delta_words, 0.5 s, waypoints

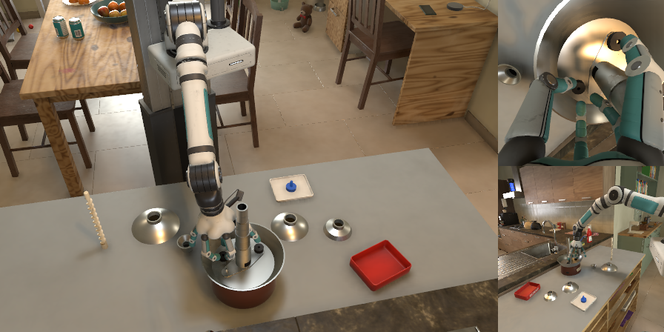R -73 966 740, 13 99 -8, -5 -7 -100, 33, tips 0 -25 147, 90 -30 144, 14 20 146, -14 20 146, -89 -29 146. Base. Camera 1096, 0 67 74, 100 0 0

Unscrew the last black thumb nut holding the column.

R right 1 up 144 tipaway 0 open 2t500499500i522493485m501501500r499501500l478493485 B500500500
